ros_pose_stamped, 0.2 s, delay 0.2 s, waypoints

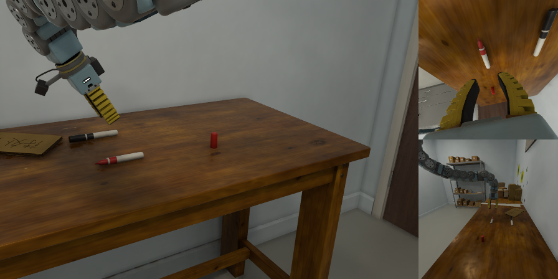R 723 50 122, 0 -50 -86, 100 0 0, 42. Camera -146 342 414, 78 -52 -36, -54 -84 4
pose: {position: {x: 0.7231, y: 0.0498, z: 0.1222}, orientation: {x: 0.683, y: 0.682, z: -0.185, w: 0.185}}
gripper: {position: 0.0423}

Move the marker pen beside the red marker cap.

pose: {position: {x: 0.7226, y: 0.0502, z: 0.0826}, orientation: {x: 0.684, y: 0.682, z: -0.185, w: 0.184}}
gripper: {position: 0.0415}
